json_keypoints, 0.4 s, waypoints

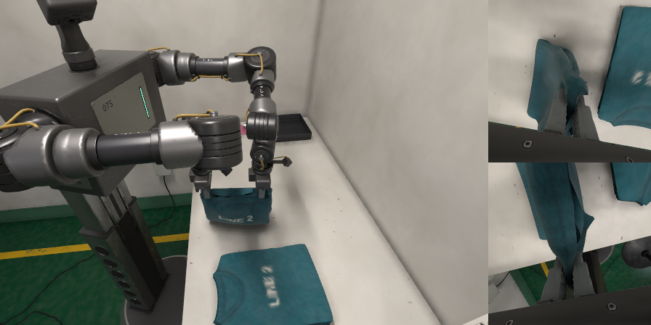R 297 59 236, -2 9 -100, 23 -97 -9, 10. L 487 97 236, -2 8 -100, 23 -97 -9, 9. Base. Camera 582 -537 875, -19 77 -61, 98 22 -3
{"right": {"points": [299.0, 48.2, 355.5, 293.3, 73.4, 237.3, 300.3, 44.4, 234.6]}, "left": {"points": [489.6, 86.9, 355.6, 490.0, 82.9, 234.8, 483.4, 111.4, 237.3]}, "base": [0.0, 0.0, 0.000]}

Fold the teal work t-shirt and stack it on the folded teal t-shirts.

{"right": {"points": [300.8, 49.3, 368.1, 296.0, 70.8, 249.4, 301.9, 46.1, 247.5]}, "left": {"points": [491.4, 88.7, 368.1, 491.8, 85.3, 247.4, 485.7, 110.3, 249.5]}}
